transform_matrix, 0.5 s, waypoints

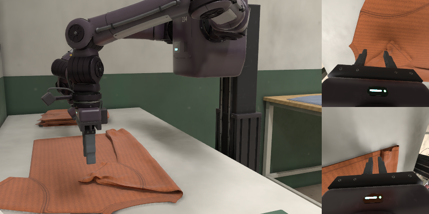R 428 -252 43, -51 0 -86, -86 0 51, 15. L 515 313 102, 0 0 -100, 1 -100 0, 50. Base. Camera 594 1052 341, -33 -93 -16, -94 34 0
right matrix: 0.004 -0.860 -0.510 0.428 -1.000 -0.004 -0.001 -0.252 -0.001 0.510 -0.860 0.043; gripper: 0.015
left matrix: 1.000 0.009 -0.001 0.515 0.009 -1.000 -0.001 0.313 -0.001 0.001 -1.000 0.102; gripper: 0.050
base: 0.000 0.000 0.000

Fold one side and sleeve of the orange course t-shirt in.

right matrix: 0.005 -1.000 -0.006 0.468 -1.000 -0.005 0.003 -0.242 -0.003 0.006 -1.000 0.132; gripper: 0.031
